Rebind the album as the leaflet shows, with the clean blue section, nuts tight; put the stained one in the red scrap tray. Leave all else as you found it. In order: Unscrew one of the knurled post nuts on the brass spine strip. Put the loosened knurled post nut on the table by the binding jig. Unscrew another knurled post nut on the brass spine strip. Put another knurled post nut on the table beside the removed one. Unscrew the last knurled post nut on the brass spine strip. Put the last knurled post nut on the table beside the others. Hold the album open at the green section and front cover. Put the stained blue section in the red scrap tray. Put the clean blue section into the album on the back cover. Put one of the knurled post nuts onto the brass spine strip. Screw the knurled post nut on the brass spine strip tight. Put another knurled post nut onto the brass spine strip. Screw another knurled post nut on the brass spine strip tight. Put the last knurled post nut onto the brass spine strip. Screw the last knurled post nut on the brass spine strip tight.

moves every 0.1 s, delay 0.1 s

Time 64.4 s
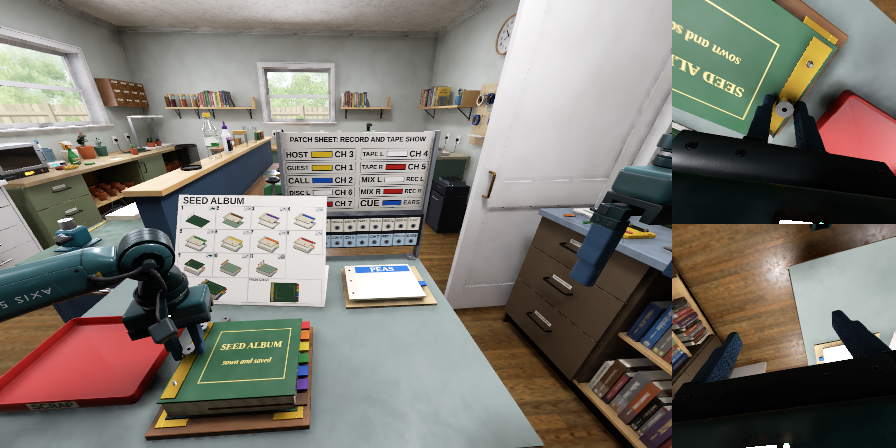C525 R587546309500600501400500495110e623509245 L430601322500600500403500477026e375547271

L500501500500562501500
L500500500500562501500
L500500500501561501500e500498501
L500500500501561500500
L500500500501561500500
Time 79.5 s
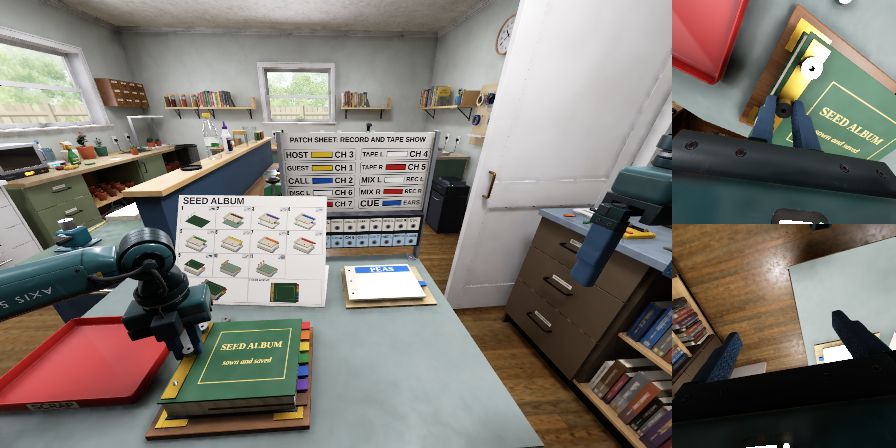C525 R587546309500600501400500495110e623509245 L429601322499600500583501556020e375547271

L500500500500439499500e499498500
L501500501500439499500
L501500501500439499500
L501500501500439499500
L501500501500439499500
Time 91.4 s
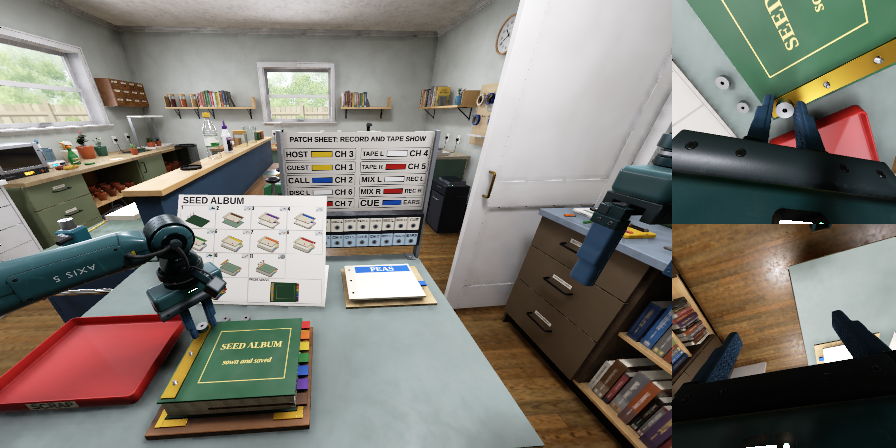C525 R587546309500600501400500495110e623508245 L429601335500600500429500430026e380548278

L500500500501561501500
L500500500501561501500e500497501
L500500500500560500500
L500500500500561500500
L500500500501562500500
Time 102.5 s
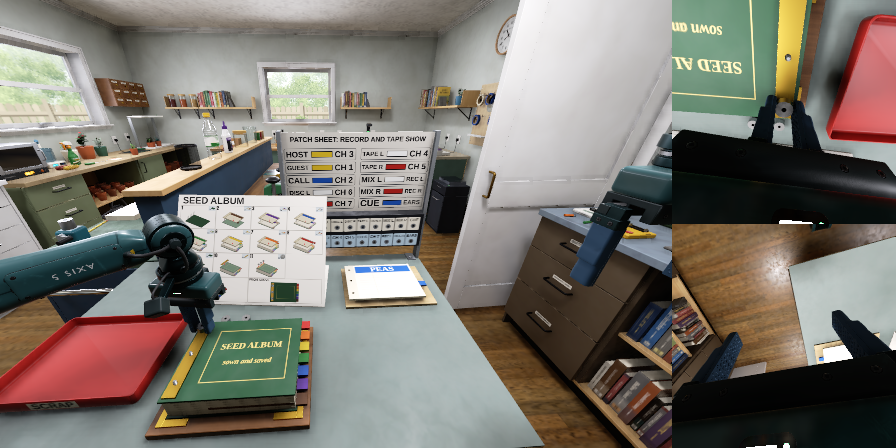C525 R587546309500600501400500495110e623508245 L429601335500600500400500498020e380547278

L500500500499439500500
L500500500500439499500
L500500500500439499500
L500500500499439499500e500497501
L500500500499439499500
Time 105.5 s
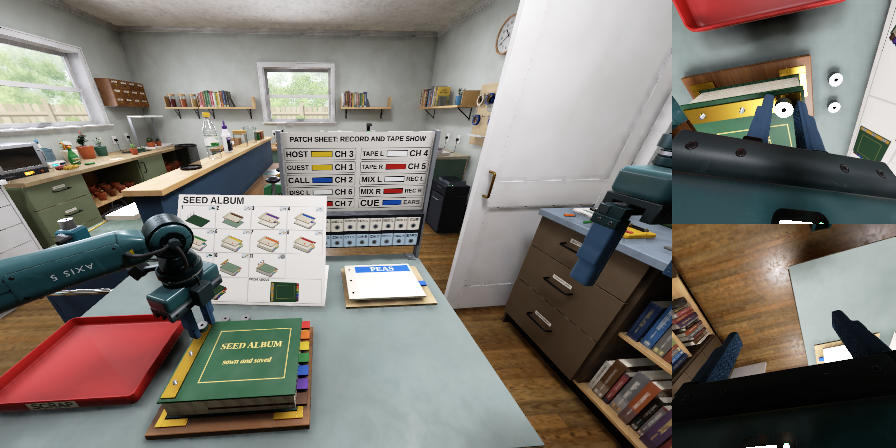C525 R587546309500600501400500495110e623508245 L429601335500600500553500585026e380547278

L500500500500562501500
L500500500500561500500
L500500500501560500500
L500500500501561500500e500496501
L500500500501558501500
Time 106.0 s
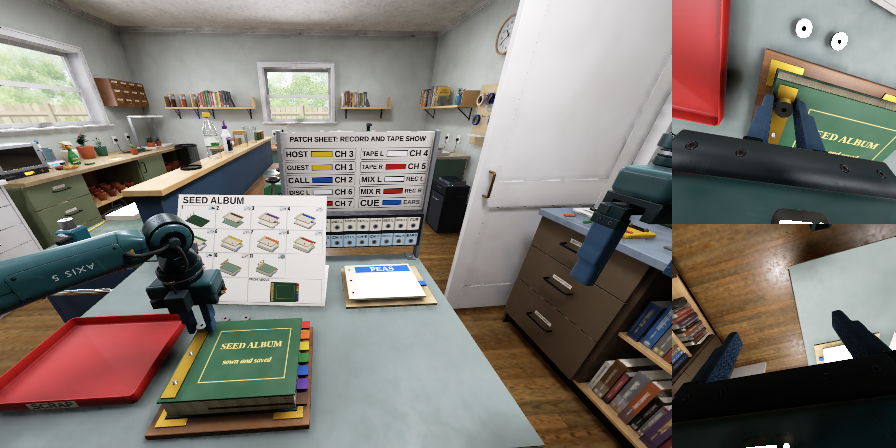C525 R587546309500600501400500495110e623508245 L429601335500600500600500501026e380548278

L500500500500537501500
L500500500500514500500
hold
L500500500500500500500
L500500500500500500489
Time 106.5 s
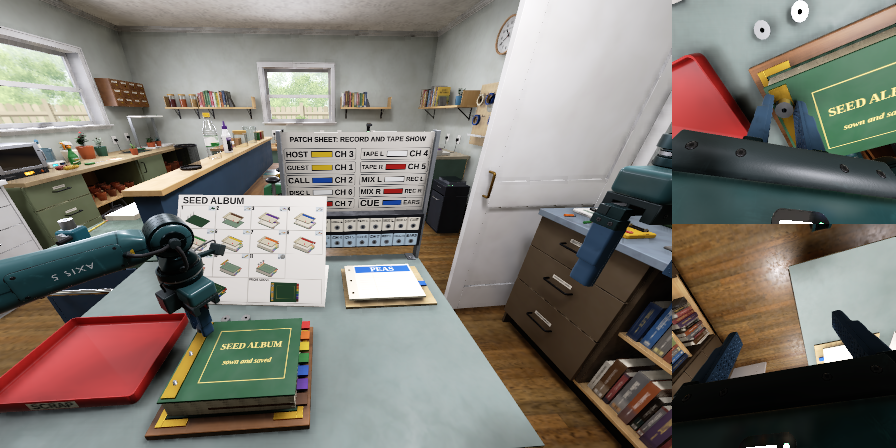C525 R587546309500600501400500495110e623508245 L429601335500600500585500448026e380547278

L500500500500499500500
L500500500500495500500
L500500500500474500500
L500500500499452500500
L500500500499441500494
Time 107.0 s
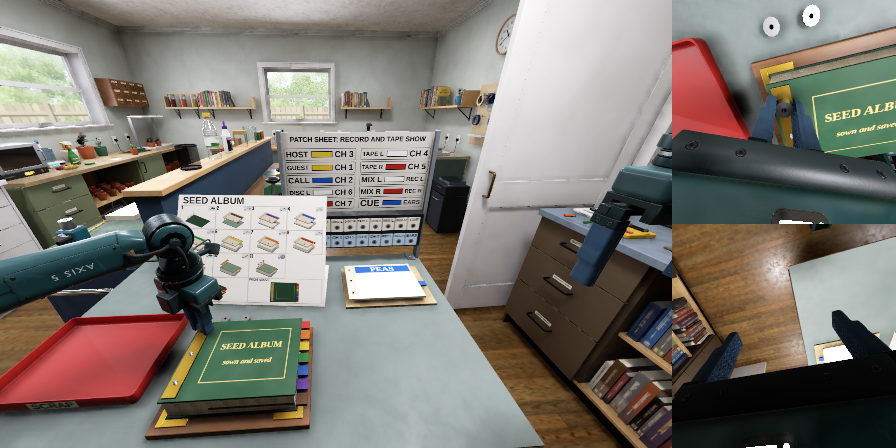C525 R587546309500600501400500495110e623508245 L429601335500600500596500471020e380547278

L500500500499439499500
L500500500500439499500
L500500500500439499500e499499499
L500500500499439499500
L500500500499439499500
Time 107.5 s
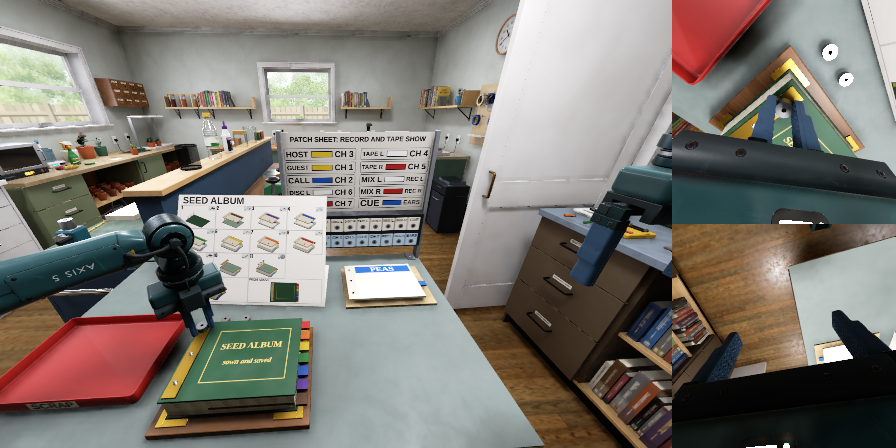C525 R587546309500600501400500495110e623508245 L429601335500600500569500573020e380548278

L500500500499439500500
L500500500500439500500e499496500
L500500500500439500500
L500500500500439499500
L500500500499439499500
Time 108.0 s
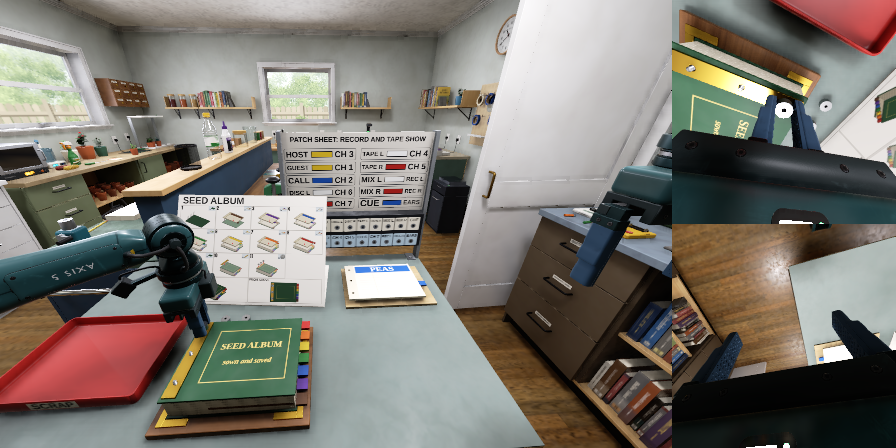C525 R587546309500600501400500495110e623508245 L429601335500600500454500589020e380547278

L500500500499439499500
L500500500499439500500
L500500501499439500500
L500500501499440499500e500497501
L500500501500439499500
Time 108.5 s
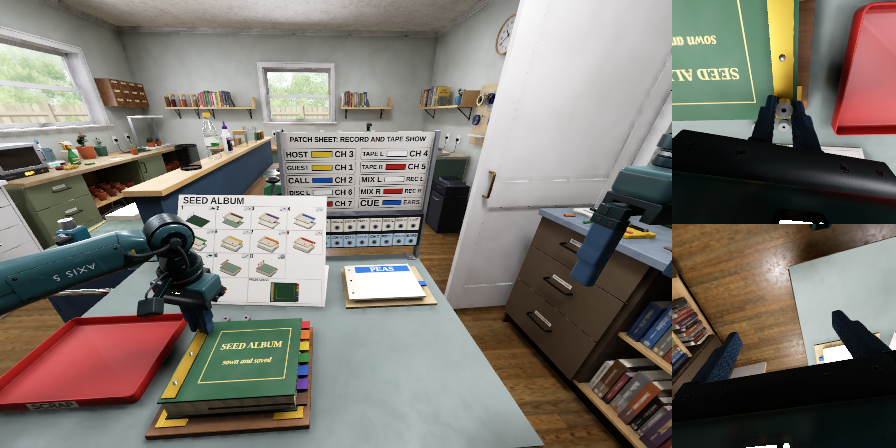C525 R587546309500600501400500495110e623508245 L429601335500600499400500509020e380548279

L500500501500439500500
L500500500500440500500
L500500500500439499500
L500500500499439499500
L500500500499439499500e500497501
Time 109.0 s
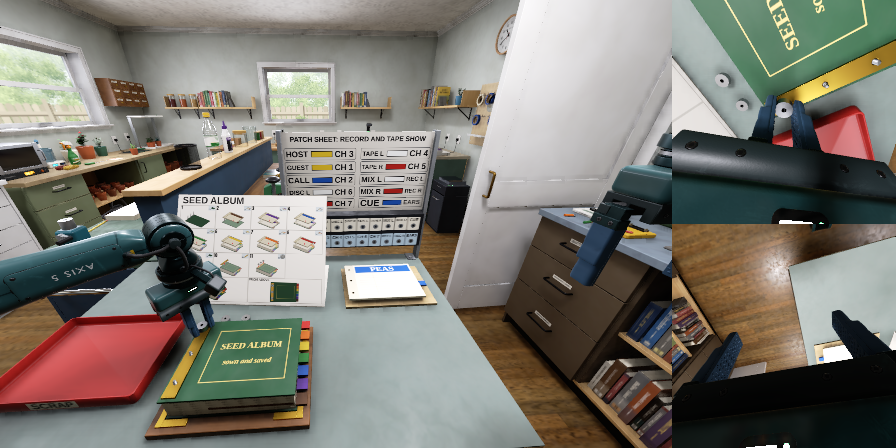C525 R587546309500600501400500495110e623508245 L429601335500600500458500409020e380548278

L500500500499439500500
L500500500499439500500
L500500500499444499500
L500500500500464499500
L500500500500489500510
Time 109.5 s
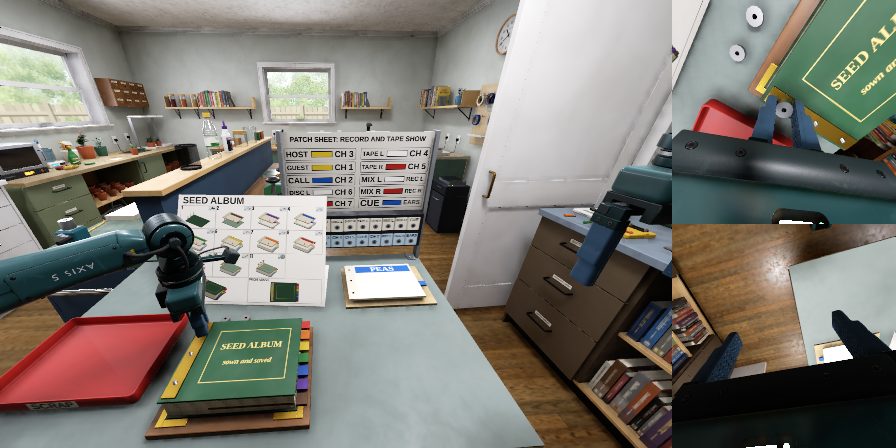C525 R587546309500600501400500495110e623508245 L429601335500600500549500413019e380547278

L500500500500522500507
L500500500500548501500
L500500500501559501500e500497501
L500500500501561500500
L500500500501561500500
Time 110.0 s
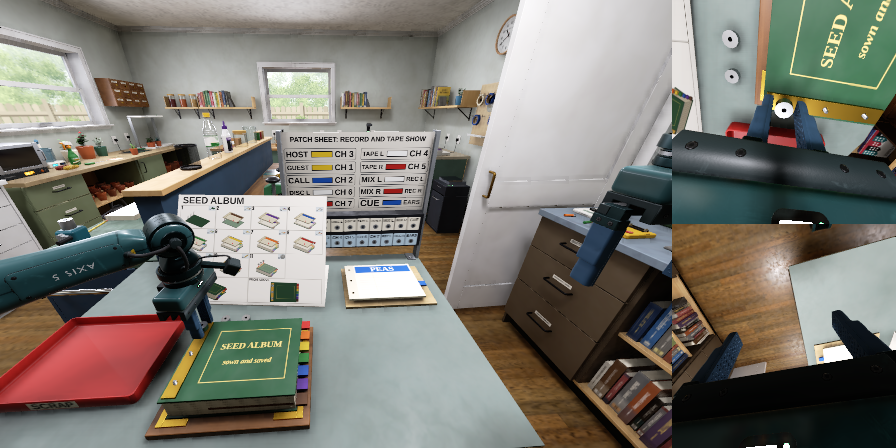C525 R587546309500600501400500495110e623508245 L429601335500600500477500403026e380547278

L500500500501560501500
L500500500501561501500
L500500500500561501500
L500500500500561500500
L500500500501561500500e500497501
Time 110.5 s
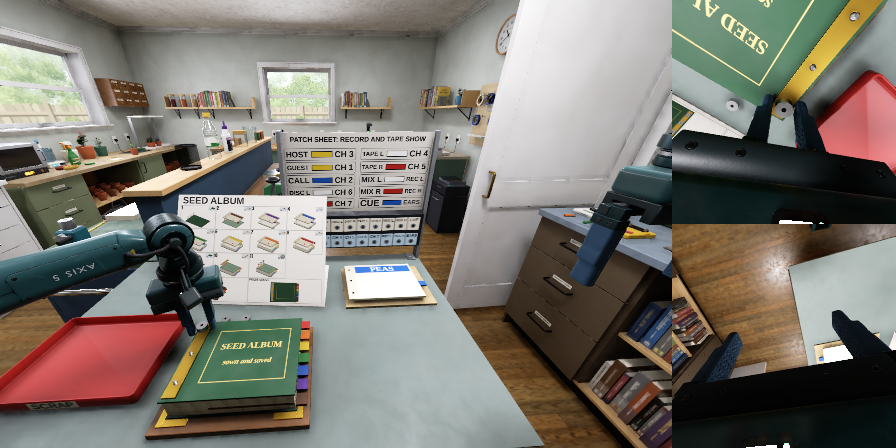C525 R587546309500600501400500495110e623508245 L429601335500600499403500477026e380548279

L500500500501562500500
L500499500501561500500
L500500500501561501500
L500500500501561501500
L500500500501561500500
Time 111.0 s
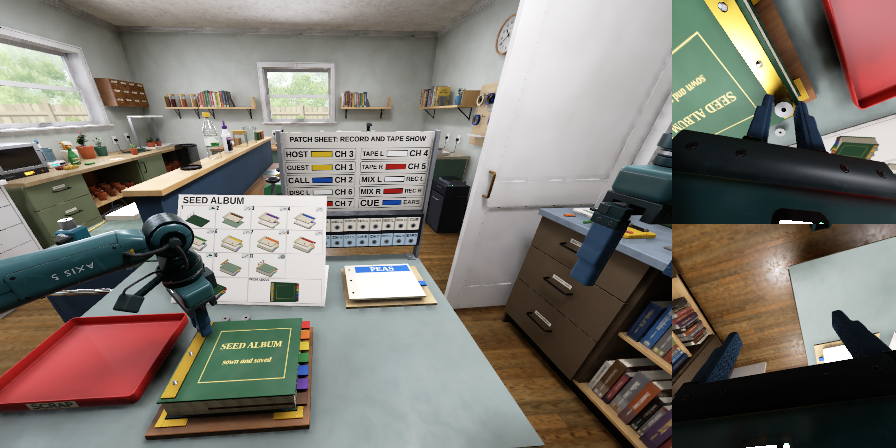C525 R587546309500600501400500495110e623508245 L429601335500600500430500571026e380547278

L500500500500560500500e500497501
L500500500501562501500
L500500500501561500500
L500500500500561500500
L499500500500561501500
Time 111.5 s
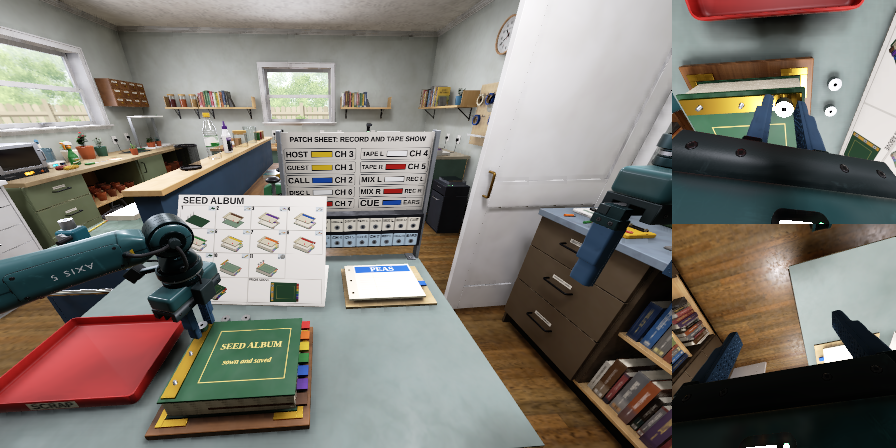C525 R587546309500600501400500495110e623508245 L429601335500600499543500590026e380547278

L500500500501562501500
L500500500501562500500
L500500500501561500500e500497501
L500500500501561501500
L500500500501560501500
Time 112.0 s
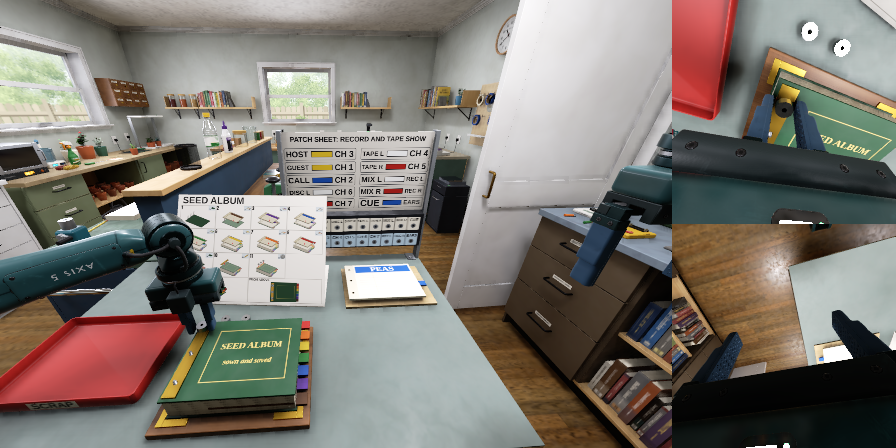C525 R587546309500600501400500495110e623508245 L429600335500600500600500499026e380547278

L500500500500557501500
L500500500500536500500
L500500500500514500500
hold
hold
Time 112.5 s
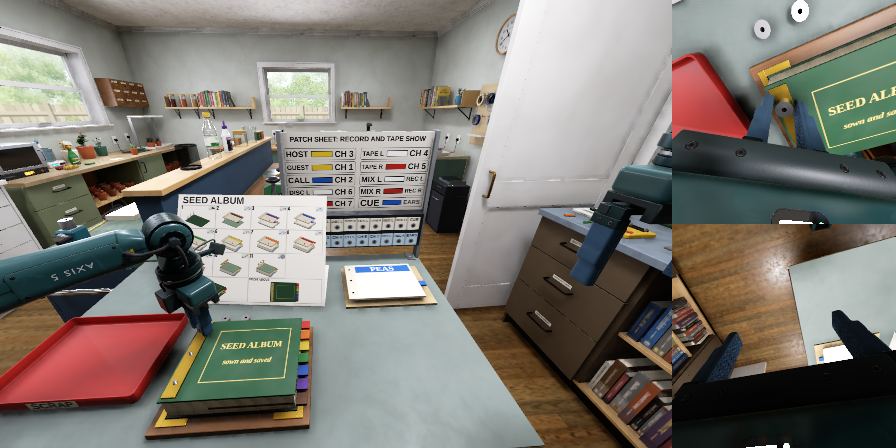C525 R587546309500600501400500495110e623508245 L429600335500600499585500447026e380547278

L500500500500499500489
L500500500500495500500
L500500500500474500500
L500500501500452500500
L500500501499441499500e500497501
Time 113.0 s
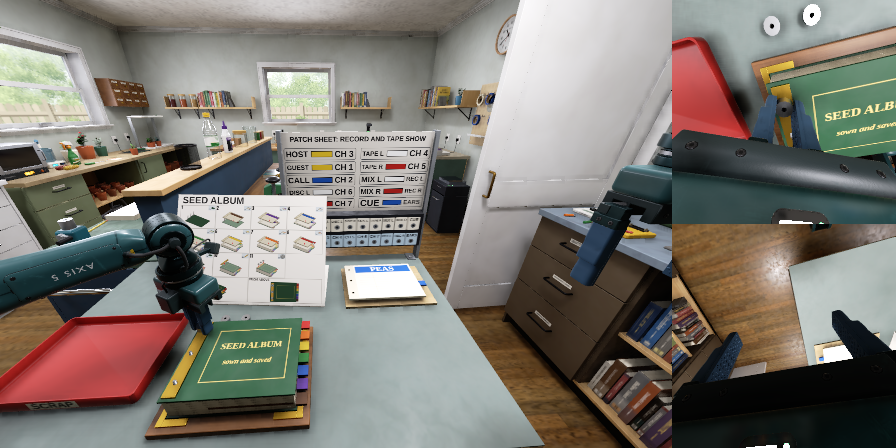C525 R587546309500600501400500495110e623508245 L429600335500600500598500481019e380548278

L500500501499439499495
L500500501500439499500
L500500501500438500500
L500500500499439499500
L500500500500440499500
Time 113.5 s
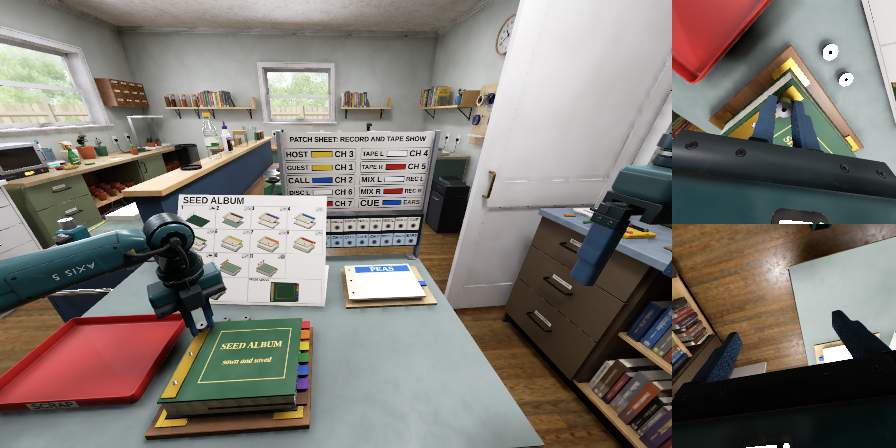C525 R587546309500600501400500495110e623508245 L429601335500600499560501580019e380547279

L500500500500439499500e500497501
L500500500499439499500
L500500500499438499500
L500500500499439499500
L500500500499439500500
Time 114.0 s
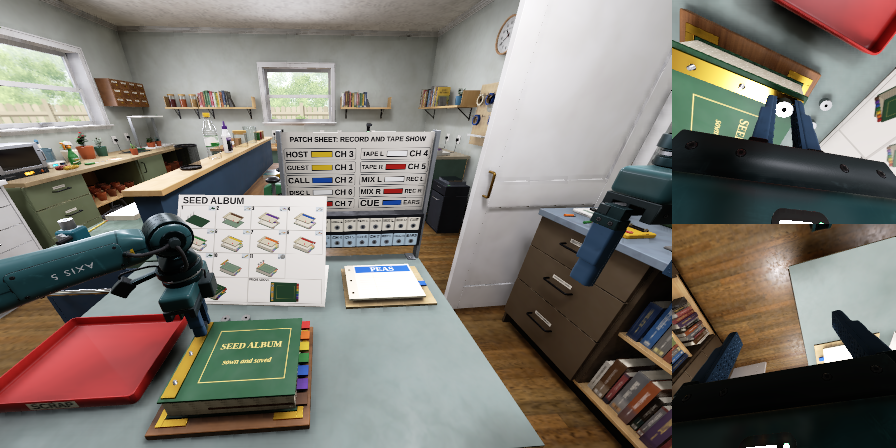C525 R587546309500600501400500495110e623508245 L429601335500600500464500593019e380547278

L500500500499439500500
L500500500499439499500e499497500
L500500500499439499500
L500500500499439499500
L500500500499438499500
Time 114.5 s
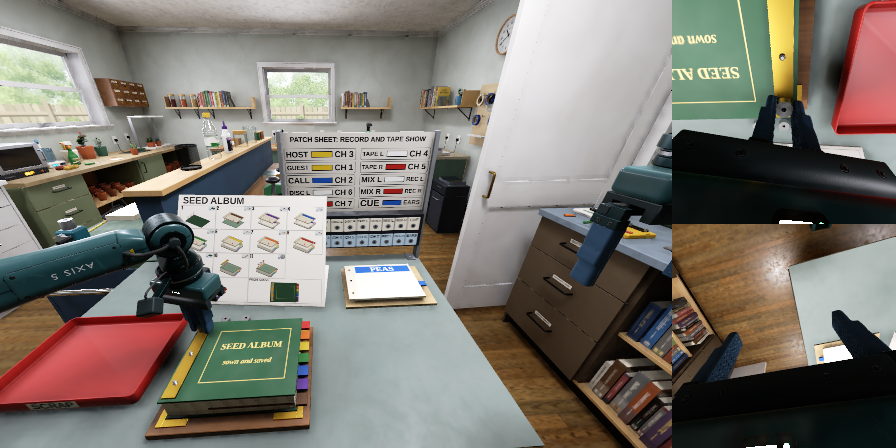C525 R587546309500600501400500495110e623508245 L429601335500600500400500497019e380547278

L500500500499439500500
L500500500499439500500
L500500500499440500500e500498501
L500500500499440500500
L500500500500439499500
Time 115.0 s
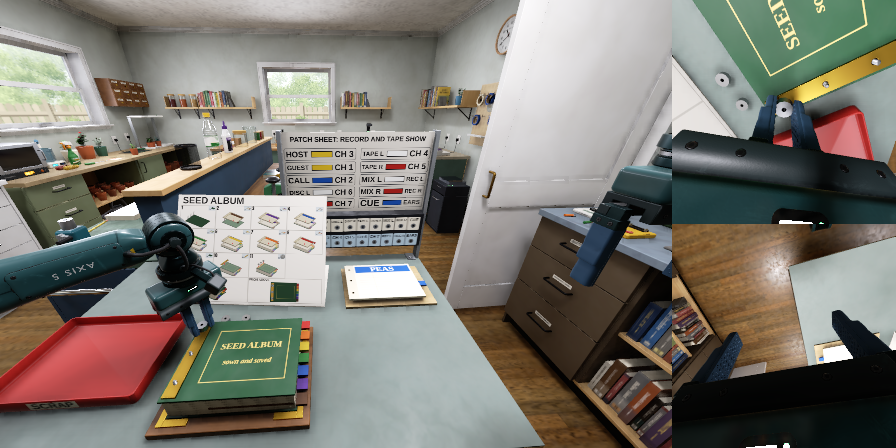C525 R587546309500600501400500495110e623508245 L429600335500600499459499409019e380547279

L500500500500439499500
L500500500499439499500
L500500500499443500500e500497502
L500498500499464500500
L500497500500486500500
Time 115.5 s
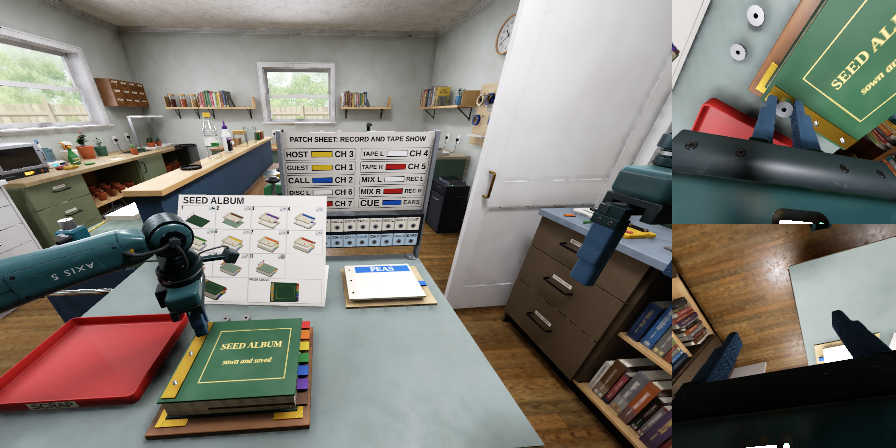C525 R587546309500600501400500495110e623508245 L429600335500600499553500415019e380547278

hold
L500499500
hold
hold
L501494500500523500500
L501488501500547500500
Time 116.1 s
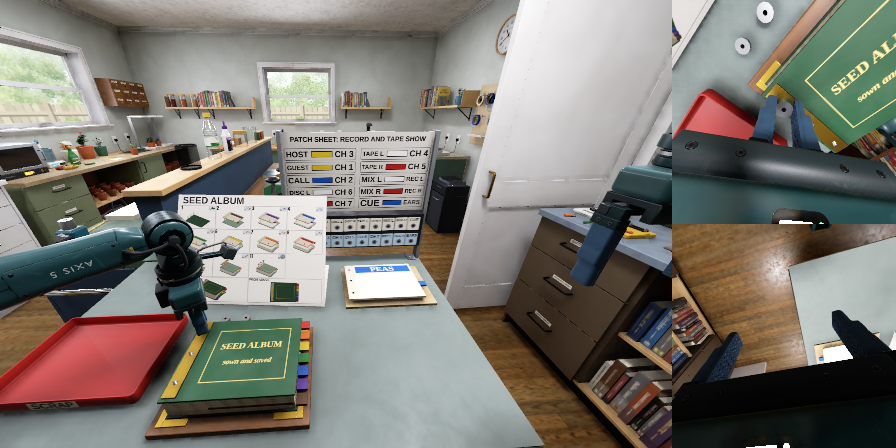C525 R587546309500600501400500495110e623508245 L429599335500600500544500410019e380546278

L504487503501557500500
L507489506501557501500
L512493510501557501500
L516497514501556501500
L520500517501556500500e518498519
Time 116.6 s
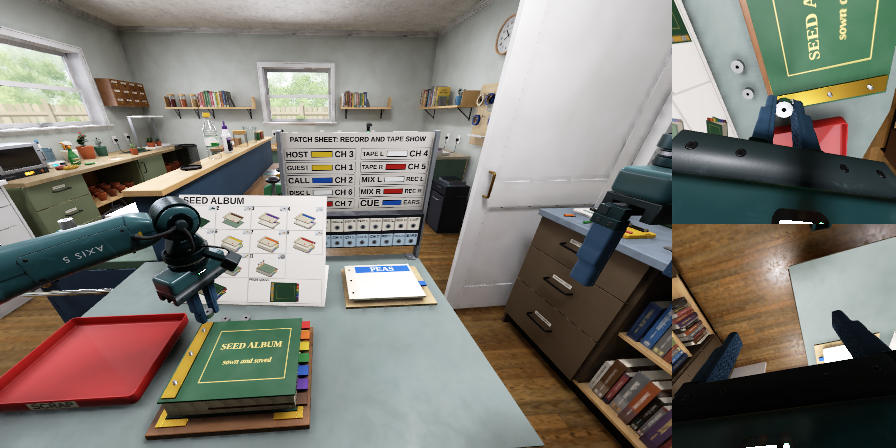C525 R587546309500600501400500495110e623508245 L432594338500600500453500411019e383545282

L523500520501557500500e522497521
L524501521501557500500e523497520
L524501520501557501500
L524500520501557500500
L523502519501556500500
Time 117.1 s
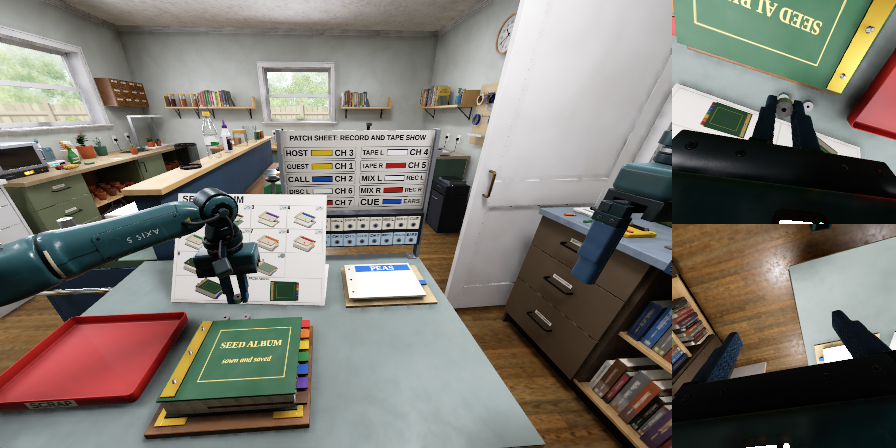C526 R587545309500600501400500495110e623508245 L444593349500600499400500496019e394544292

L519508516501557500500
L515512513501557500500
L510519509501558500500
L506524505501556500500
L503528502501557500500
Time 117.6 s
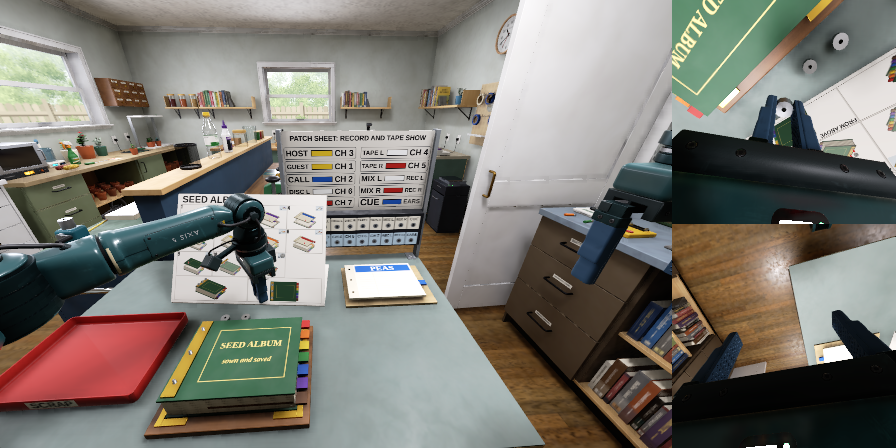C525 R587545309500600501400500495110e623508245 L453601356500600499455501589019e405548299

L501528501501557500500
L500526499501557500500
L499522499501554500500
L499517500501540500500
L500513500500523500500
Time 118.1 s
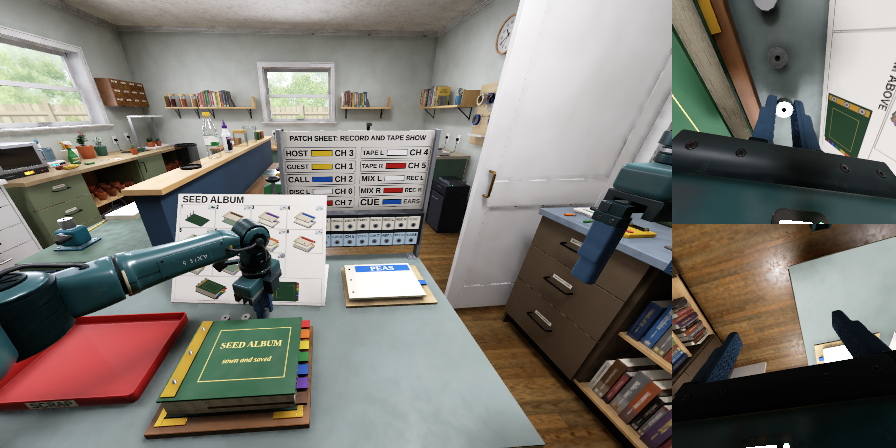C525 R587545309500600501400500495110e623508245 L453614356500600500546500589019e406554299

L501510500500510500500
L500509500500503500515
hold
L500502500500500500500
hold
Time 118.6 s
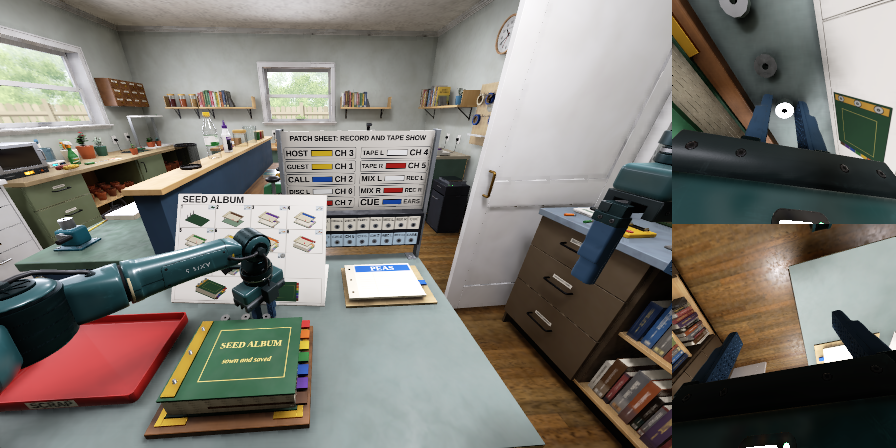C525 R587545309500600501400500495110e623508245 L453618356500600499554501584033e406555299

hold
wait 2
R500501500500502501500
R500502499500504503500
R500504498499507505500
R499506497499510506500e505505496
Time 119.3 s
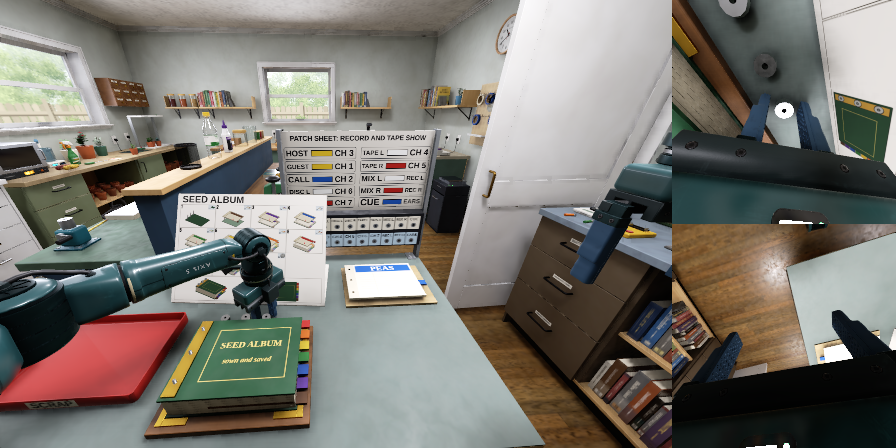C525 R587546309497600501400497499110e623509245 L453618356500600499554501584034e406555299

R499508497498513508500e505506494
R498509497497516510500e506510493
R496510497496519512500e507514493
R495510497495521513500e507515493
R492512497493523515500e508518493
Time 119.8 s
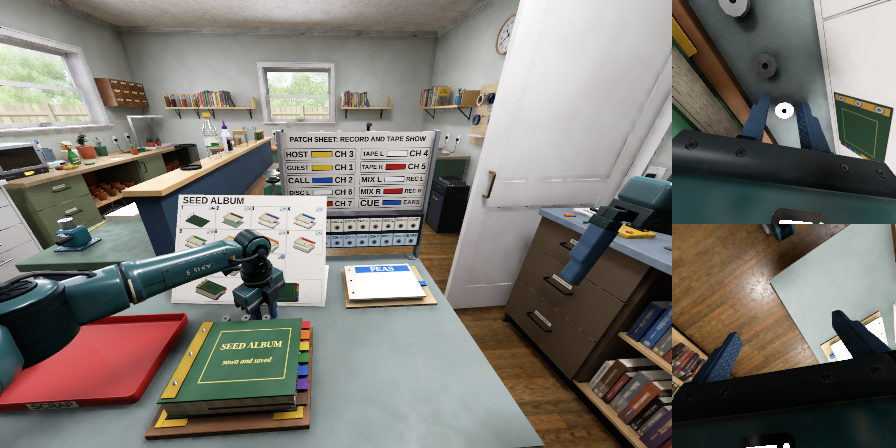C525 R585551307479598499406480528110e626515242 L453618356500600499554501584034e406556299

R489512498491525518500e508521494
R487512499488526519500e508523495
R484511500485527520500
R480510501482527521500e507526500
R477508502479525521500e507529502
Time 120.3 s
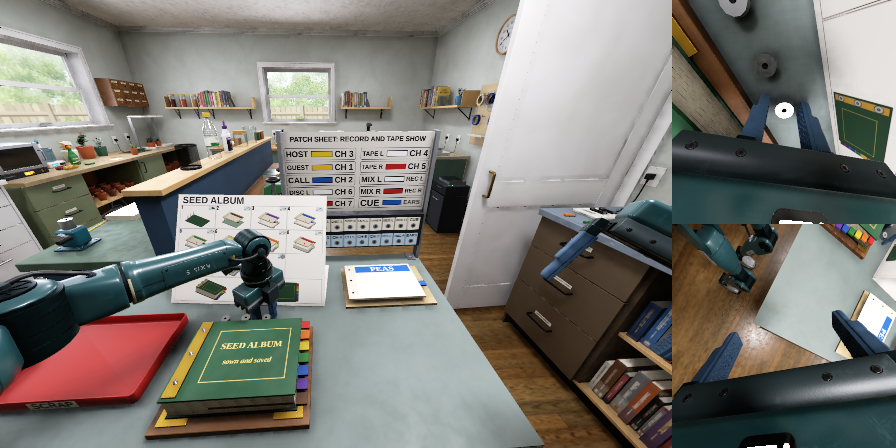C525 R577558307443582496445466576110e631529239 L453618356500600499554500584034e406556299

R474506503476524522500e505528506
R472503505473523522500e504528508
R469501506469521521500e503528511
R466500508468517521500e501527516
R465501512470513520500e500527519
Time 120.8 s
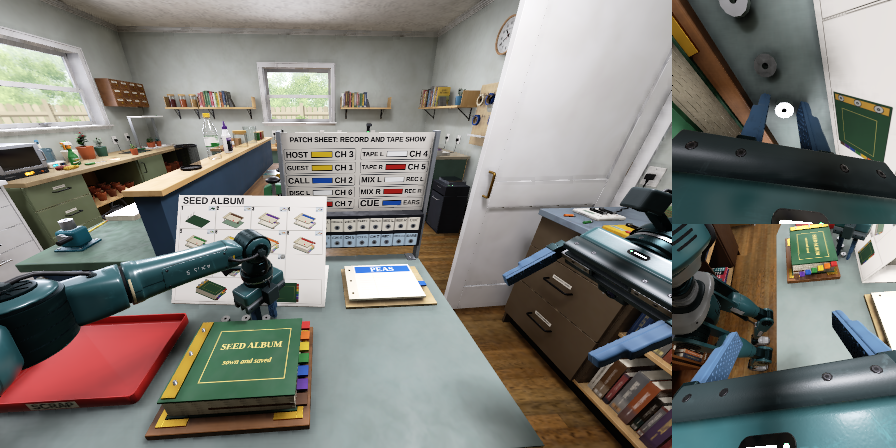C525 R561560309414550490489501599110e633544244 L453618356500600499554501584034e406556299

R464501516474510519500e498526523
R462501519476508517500e496521525
R460501519476507515500e494516527
R460502517476505513500e492512529
R459504516475504511500e491510529
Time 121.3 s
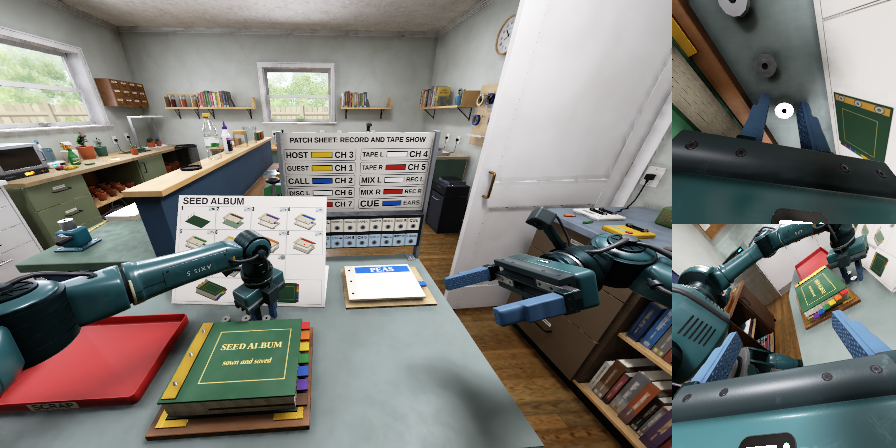C525 R540561318402516487496545589110e630555258 L453619356500600499554501584034e406556299

R459506515474504508500e490507528
R459508513474503505500e488505529
R461510510475502502500e487500529
R462513509476502500500e487495528
R464515507477502498500e486493527
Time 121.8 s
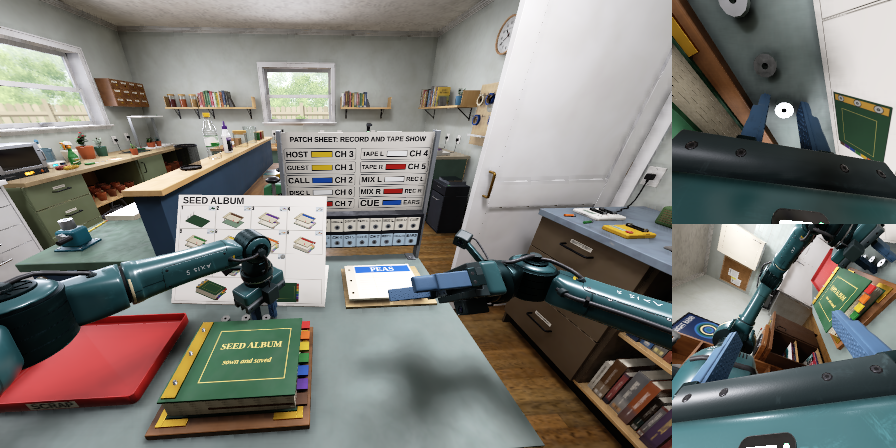C525 R518565323401503488495581559110e623556274 L453618356500600499554501584034e406556299

R467517506479502495500e486491525
R470519505480503494500e486492522
R475520504482503493500e487491519
R479521502483503492500e487488518
R482521502485503492500e489485516
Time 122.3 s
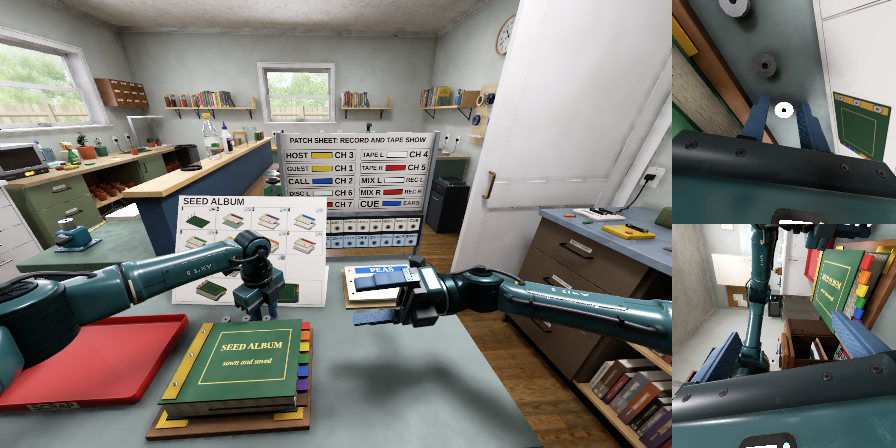C525 R503576326401510490507596526110e615552286 L453619356500600499554501584034e406556299

R485519502487504492500e489485514
R489518502489504492500e491488511
R492517502491503493500e491489510 Le500498500
R495516503492503493500
R496512502494503494500
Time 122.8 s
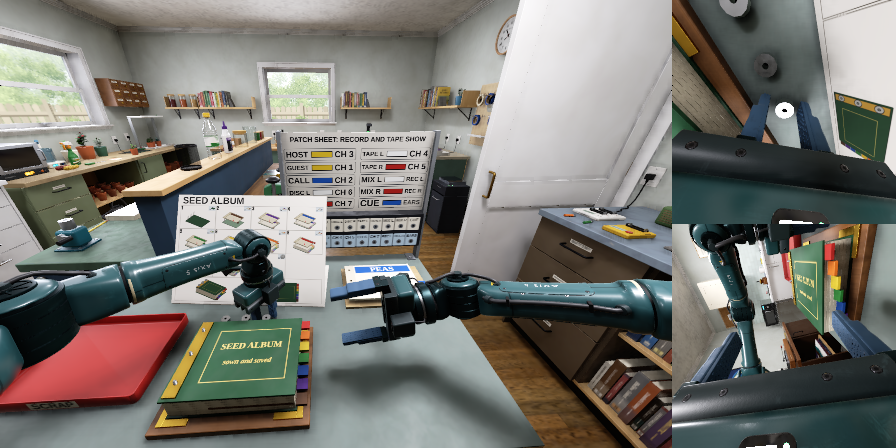C525 R498585327403522493522597506110e610545292 L453618356500600499554501584034e406555299

R498509501496502496500
R499506500498501498500
hold
R499500500500500499500
R500500500
